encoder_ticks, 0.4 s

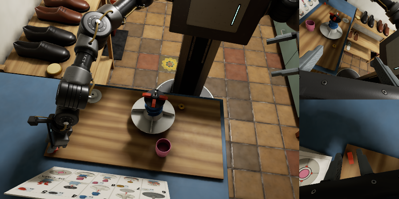R joints 95 26 -116 39 -68 -8 -19, 734 -502 911, 29 -43 -86, -83 -56 0, 32. L joints 72 63 -27 134 -62 37 -65, 374 189 1182, 4 -87 -49, -96 -17 22, 110. Torso joints 696. Base. Camera 997 -115 1743, -54 -8 -84, -21 98 5
3124,2341,724,2489,1279,1957,1836,32,2873,2760,1742,3577,1341,2464,1304,110,696,0,0,2048

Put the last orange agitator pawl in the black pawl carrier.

3115,2338,723,2483,1287,1956,1835,32,2872,2761,1742,3576,1342,2464,1303,110,696,0,0,2048
